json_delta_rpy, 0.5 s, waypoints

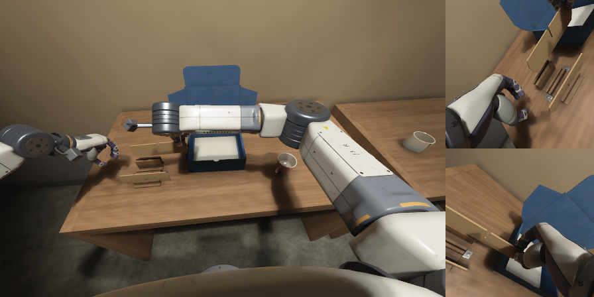R 546 104 937, 1 0 -100, 100 -2 1, 0, tips 15 38 124, 23 51 125, 7 52 124, -10 41 57, -21 40 52. L 526 370 899, 1 2 -100, -90 45 0, 28, tips 15 -25 124, 24 -68 125, 6 -68 125, -10 -40 66, -22 -39 60. Base. Camera 127 -8 1378, 65 -7 -76, -10 -99 0

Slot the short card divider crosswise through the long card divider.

{"right": {"position": {"x": 26.6, "y": -88.1, "z": -5.5}, "rotation": {"roll": 0.2, "pitch": 0.8, "yaw": 0.7}, "thumb": {"thumb_x": 0.9, "thumb_y": 9.1, "thumb_z": -3.0}, "index": {"index_x": -1.3, "index_y": -5.6, "index_z": -2.1}, "middle": {"middle_x": -0.8, "middle_y": -3.5, "middle_z": -2.1}, "ring": {"ring_x": -0.7, "ring_y": 2.6, "ring_z": -1.5}, "little": {"little_x": 0.0, "little_y": 1.0, "little_z": -0.8}}, "left": {"position": {"x": -34.5, "y": -60.1, "z": -9.2}, "rotation": {"roll": 7.4, "pitch": -3.3, "yaw": 19.5}, "thumb": {"thumb_x": 0.1, "thumb_y": 0.2, "thumb_z": 0.0}, "index": {"index_x": 0.1, "index_y": -0.2, "index_z": 0.0}, "middle": {"middle_x": 0.0, "middle_y": 0.3, "middle_z": -0.2}, "ring": {"ring_x": 0.0, "ring_y": -0.2, "ring_z": 0.4}, "little": {"little_x": 0.9, "little_y": 0.4, "little_z": -0.7}}, "base": {"forward": 0.0, "left": -0.4, "turn_left": 0.0}}
